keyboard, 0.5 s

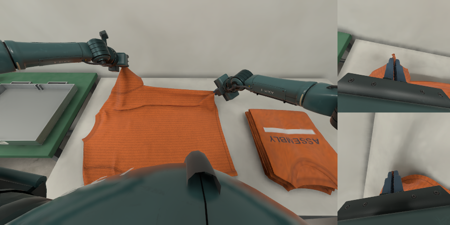R 249 487 546, -12 80 59, 54 55 -64, 4. L -219 362 599, 5 68 74, 100 -2 -6, 4. Base. Head 10 50. Camera 1381, 0 77 64, 100 0 0

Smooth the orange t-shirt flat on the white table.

R> r4 s8 k1 x3 L> r7 s15 k1
